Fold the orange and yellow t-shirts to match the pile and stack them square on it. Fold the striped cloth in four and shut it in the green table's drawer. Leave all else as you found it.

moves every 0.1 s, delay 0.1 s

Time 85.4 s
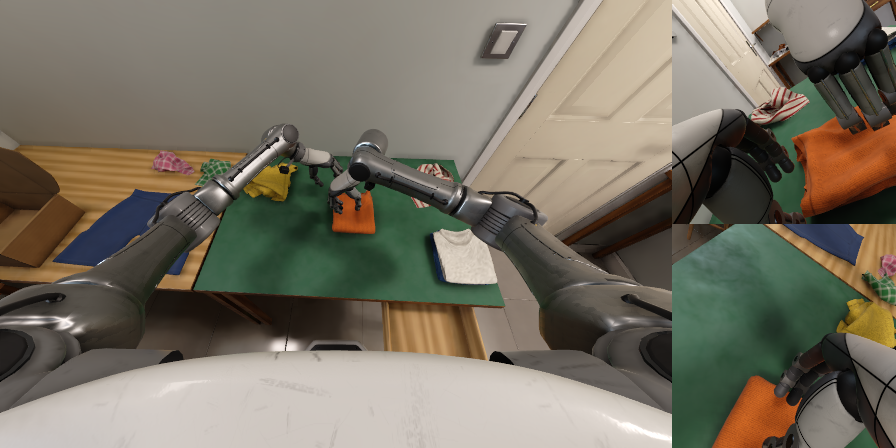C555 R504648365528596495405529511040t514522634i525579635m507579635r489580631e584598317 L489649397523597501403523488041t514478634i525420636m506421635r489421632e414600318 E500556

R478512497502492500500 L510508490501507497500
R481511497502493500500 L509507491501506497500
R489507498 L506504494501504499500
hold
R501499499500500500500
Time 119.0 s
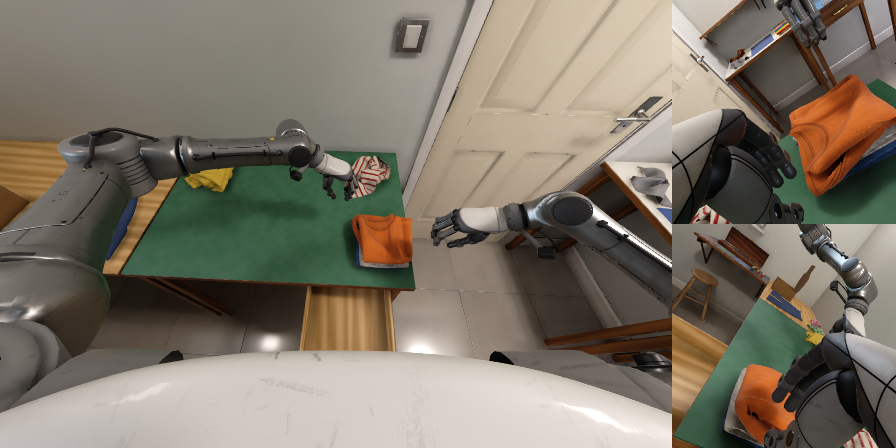C555 R569632327471596505406471519025t515530634i525571635m507570635r489570632e643585243 L498635369507600500400507497023t515468634i525429635m506429635r489429631e395568326 E500556

R505513521501497506500t500503500i500496500m500495500r500494500 L492514490501501487500t501496500i500505500m500504500r500505500
R505515522502497507500t500503500i500496500m500495500r500495500 L493515490501501487500t501496500i500505500m500504500r500505500
R505517522502497507500t501503500i500496500m500495500 L494517490500502486500t501496500i500505500m500504500r500505500
R504518522501497506500t501504500i500495500m500496500 L494518490500502486500t501496500i500504500m500504500
R503519521501497506500i500495500 L495520490500502485500t500499500i500501500m500502500
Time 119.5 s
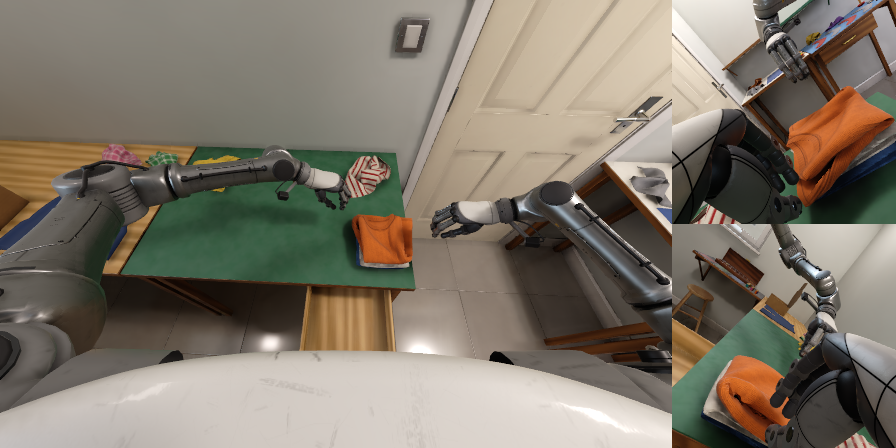C555 R572640338460591505410459513014t516534634i525565635m507563635r489562632e637596252 L496642364529596500404529499009t516462634i525437635m506435635r489437632e387580318 E500556

R502519520501498507500t501504500i500497500 L497520491500501486500t501493498i499504499m500501500
R501520518501498508500t501504500 L499520491500501487500t500499500i500501500
R498521516501499509500t500502500 L501520492500500488500t500498500i500501500
R495521515501499508500t500504499i500497499m500498499 L502520493499500489500t500493497i499504498m500503499
R494520514501499507500t500500501i500499500m499500500 L503520494499500490500t500501500i500499500m500502500
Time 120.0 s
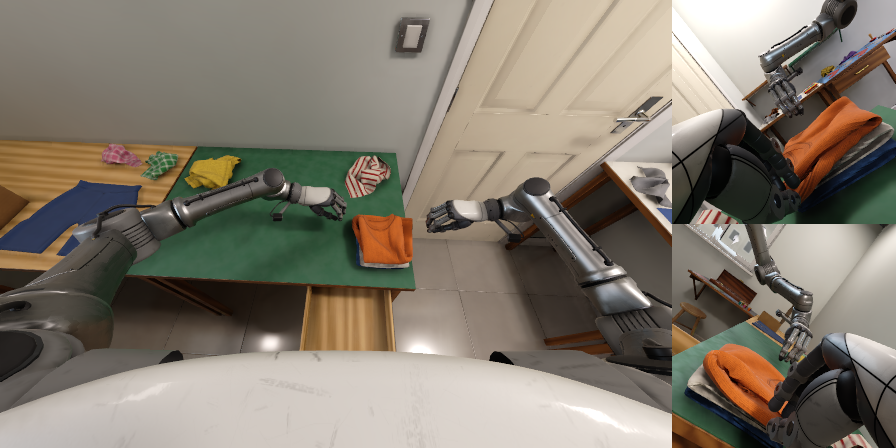C555 R572650348447584505416446509005t517539634i525560635m507560635r489561632e628606262 L496652360551586500414551501003t517458634i525440635m506438635r489439631e387599306 E500556

R493518512501499507500t500501500i500499500m500499500 L505518494500500491500t499504501e515526487
R492517510501499506500t500507498i499497499m500498500 L505516494500500492500m500500501e515522489
R493514507501499504500t500501500i500501500m500501500 L504513496500500493500e515518492
R496507504501500502500 L502508497
hold
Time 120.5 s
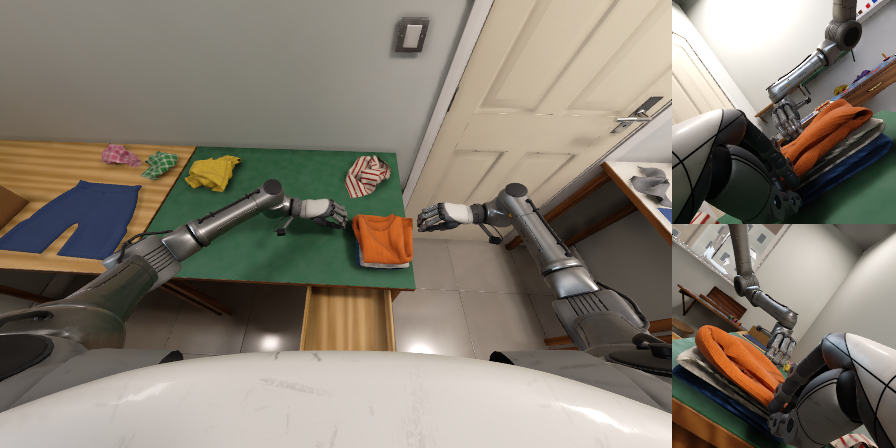C555 R568659354437577504423436506000t518544633i524558635m506559635r489561632e618613271 L498661357563577499423563500004t517459634i525440635m506440635r489439631e393611298 E500556

R499499499500500500500
Rt500499500
hold
hold
hold
hold
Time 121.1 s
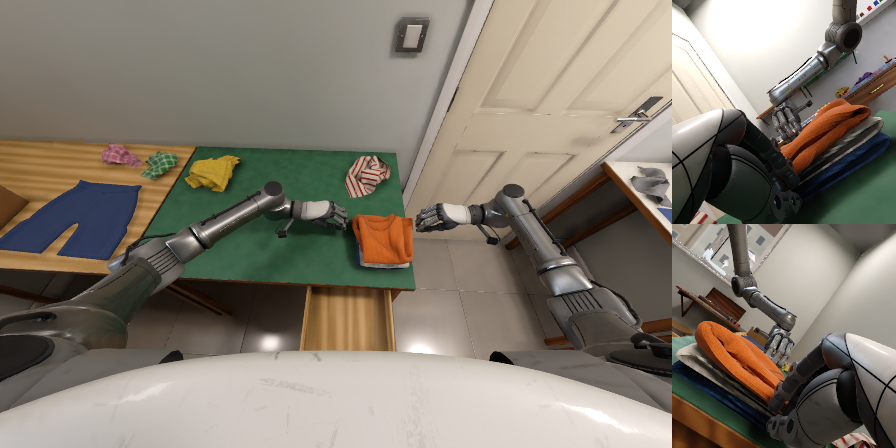C555 R568660355436577505424436506003t517541634i525560635m506561635r489561632e617613272 L499662357564577499423564500004t517459634i525439635m506440635r489439631e394612298 E500556

R500498500 L500499500
hold
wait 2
R497499499 L501499498
R495499499 L503499498
R493500498 L505499498
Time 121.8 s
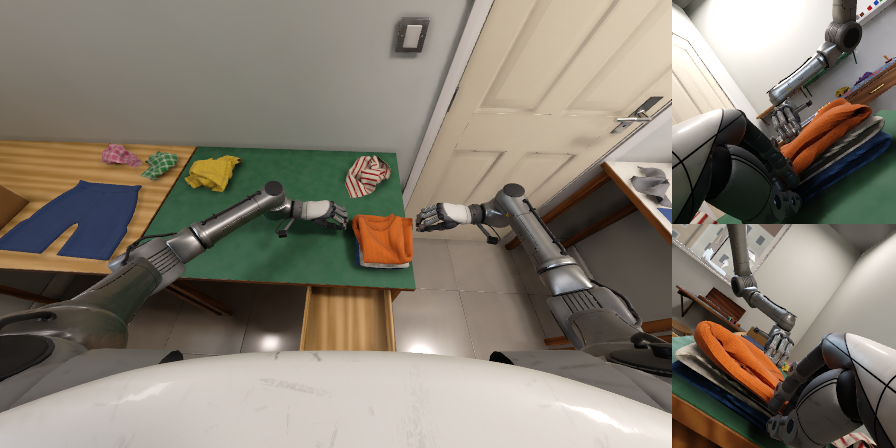C555 R568660355436577505424436506003t517541634i525560635m506561635r489561632e617613272 L500662357564577499423564500004t517459634i525439635m506440635r489439631e395612298 E500556

R492500499 L506499499
R491500499 L507499499500500499500
R491499499e499500502 L508499499
R490499499e499500502 L508499498
R490499499 L508498498501500500500
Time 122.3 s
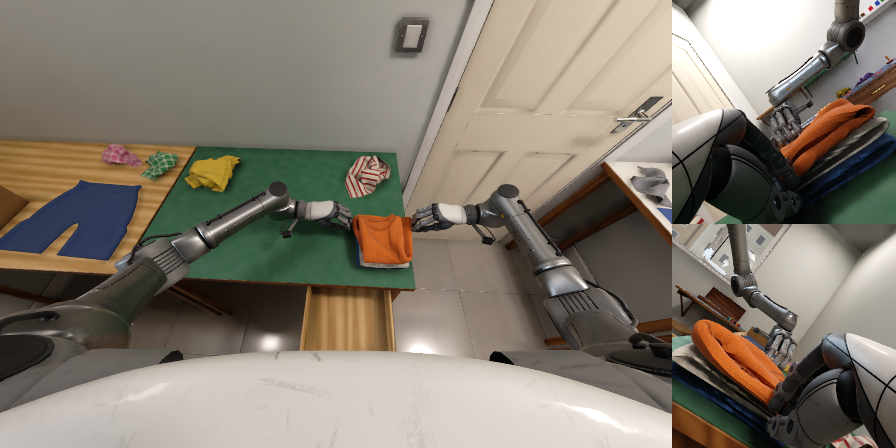C555 R564661355436577505424436506003t517541634i525560635m506561635r489561632e616614272 L503662357565576499424565500004t517459634i525439635m506440635r489439631e397613299 E500556

R489500499 L508498498
R490500499 L508499499
R490500499 L508500499
R491500499 L508499499
R491500499501500500500 L507499498
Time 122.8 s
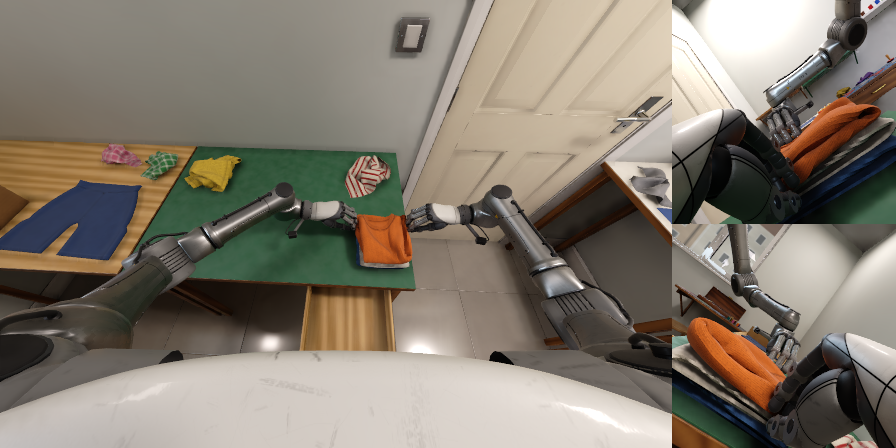C555 R560661355436577505424436506003t517541634i525560635m506560635r489561632e615615272 L507662357565576500424565501004t517459634i525440635m506440635r489439631e399614300 E500556

R491500499 L506499498
R492500498m501500501 L505499498
R493500498 L505499499
hold
Lm500497501
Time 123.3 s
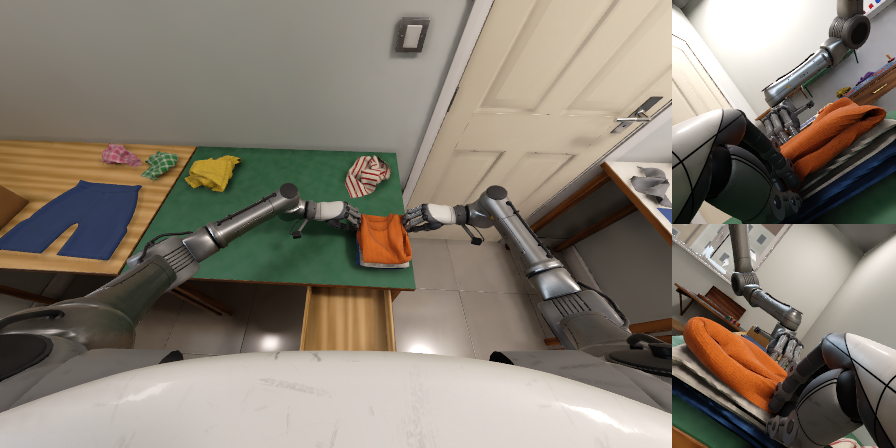C555 R557661355436577505423436506004t517539634i525560635m507560635r489561632e615616271 L511662357565576500424565501002t517459634i525441635m506442634r489439631e401614301 E500556

R497501499t500502500 Lm500495502
Li500498501
Rt500502500m499499500 Lm501495502
Lm501496502
Rt500502499m499499499
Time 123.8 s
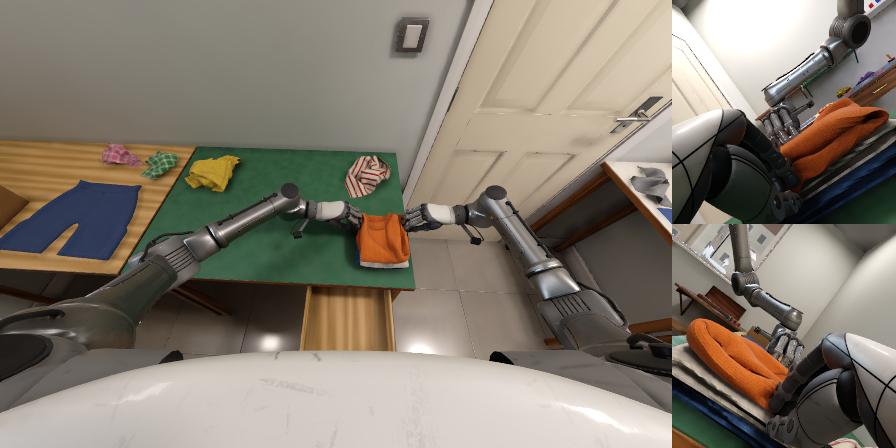C555 R556661355436577505423436506005t517540635i525560635m507561636r489561632e614616272 L511662357565576500424565501004t517459634i525439636m506440635r489439631e402614301 E500556

hold
Rt500502500m500498499 Li501500500
Rm500499500
hold
Rm500501500 Lm499499501
hold
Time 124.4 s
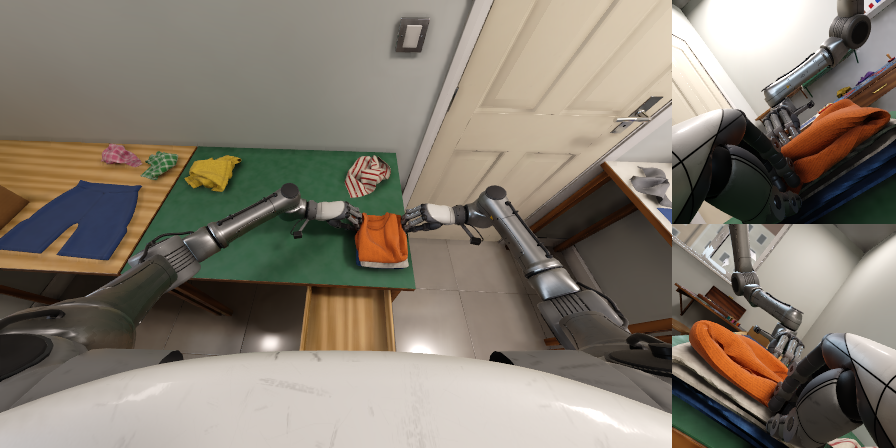C555 R556661355436577505423436506003t517541635i525560635m506560635r489561632e614616272 L511662357565576500424565501004t517460634i525440635m507438636r489439631e401614301 E500556

Lm500500501
Rt500501499
Li499500500
Lm500499500
hold
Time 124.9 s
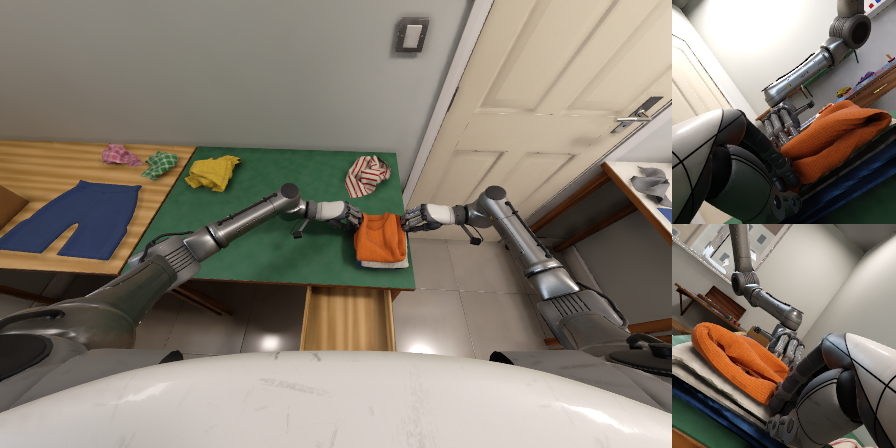C555 R556661355436577505423436506004t517541634i525560635m506561635r489561632e614616272 L511662357565576500424565501004t517460634i525440635m507439636r489439631e401614301 E500556

Li500499501m500499500
hold
Lm499500500
Lm500501500
hold
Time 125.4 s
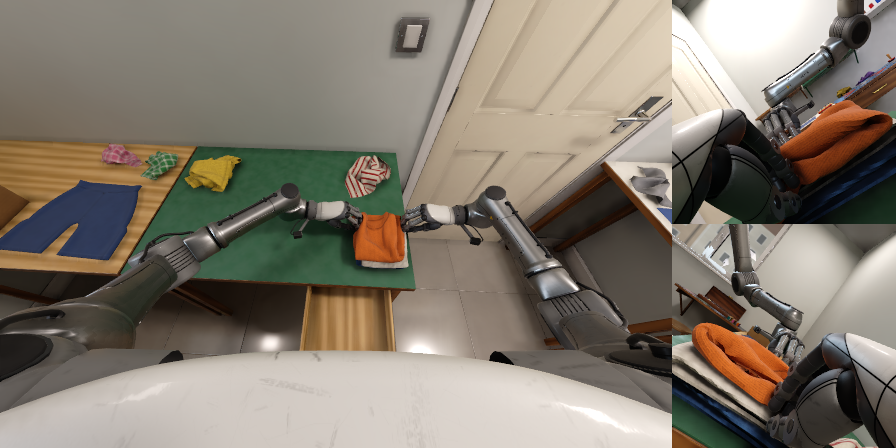C555 R556661355436577505423436506003t517541634i525560635m506561635r489561632e614616271 L511662357565576500424565501004t517460634i524440636m506440635r489439631e401614301 E500556

R501499499 L497499499i501499500
R505498498 L493499498m500499500
R508497497t500501500 L489499498
R510496497t500499500 L488498498i500500499e493497499
R511496497 L487498499e493496500
R512496497 L486498499
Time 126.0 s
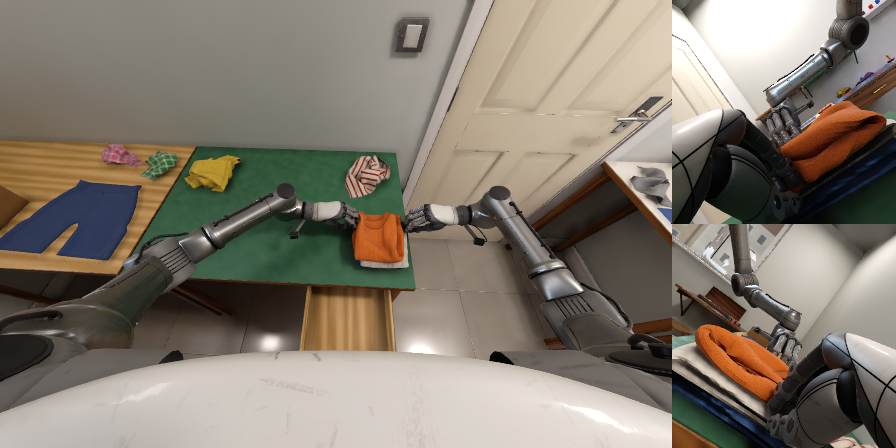C555 R559660354436577505424436505002t517542634i525560635m506561635r489561632e615615271 L508661356565576500424565501004t517460634i525439636m506439635r489439631e399614300 E500556

R512496497 L486499498
R511496497499500500500 L487498498
R509497498 L488498498
R507497498 L491499499
L494499499m500501500
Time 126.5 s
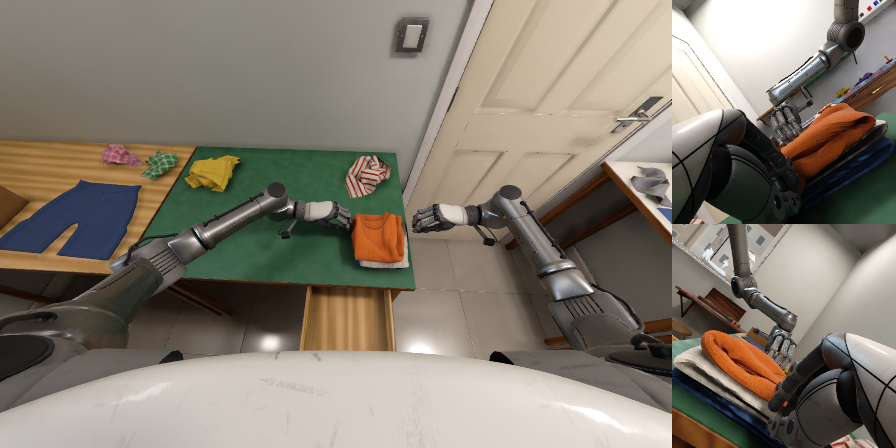C555 R566659354436577505424436506004t517541634i525560635m506561635r489561632e618614270 L501661356564576500424564501004t517460634i525439635m506439635r489439631e394613297 E500556

R501499499
hold
hold
L499500495
L499499491
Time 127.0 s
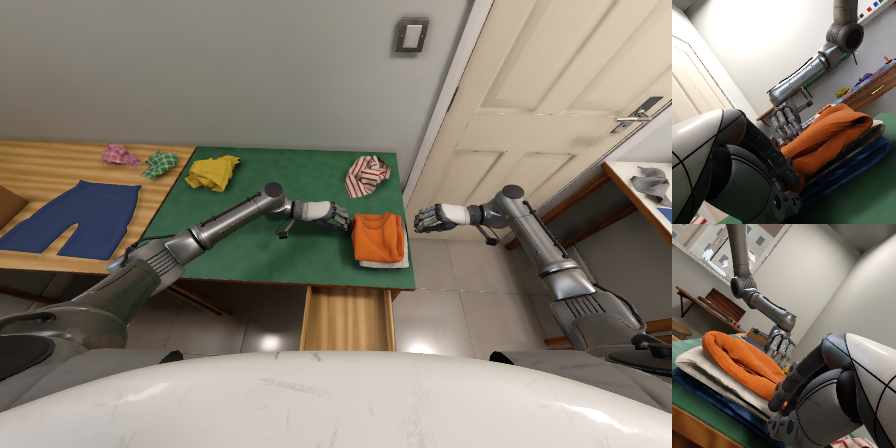C555 R566659353436577505424436506004t517541634i525560635m506561635r489561632e618613270 L500661356565576500424565501004t517460634i525439635m506440635r489439631e394613297 E500556

L498499488
L498499487500501500500
L499500487
L500499487
L500499489e496498499
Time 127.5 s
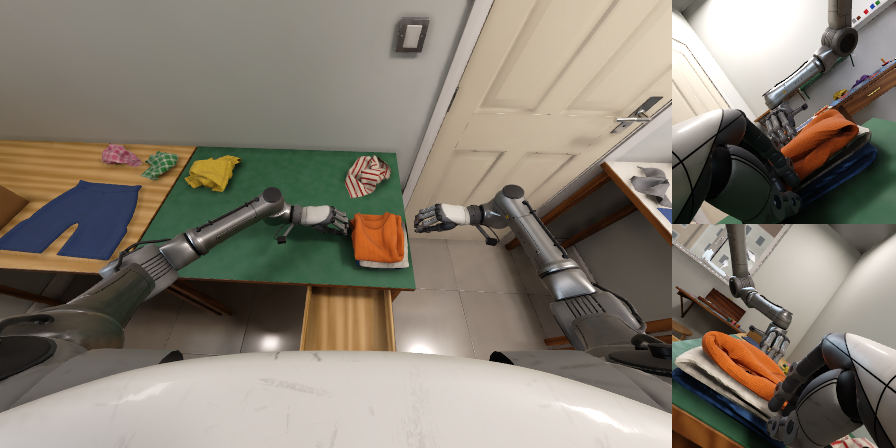C555 R566659353436577505424436506004t517541634i525560635m506561635r489561632e618613270 L500661351564576499424564501004t517460634i525439635m506440635r489439631e391613295 E500556

L501499491500501500500
L504499494
L507499495
L510499495
L512499495
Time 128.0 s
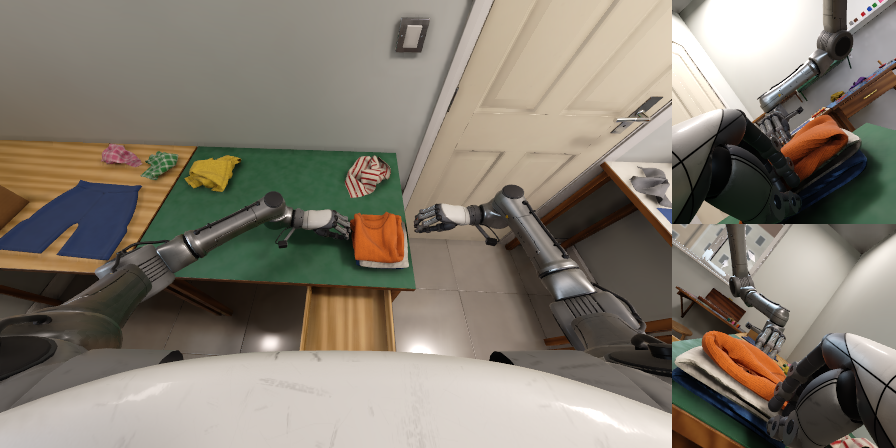C555 R566659354436577505424436506004t517541634i525560635m506561635r489561632e618614270 L501661347564577498423564502004t517460634i525439635m506440635r489439631e390613294 E500556

L512499496
L511499496
L510499496
L509499496
L507499497
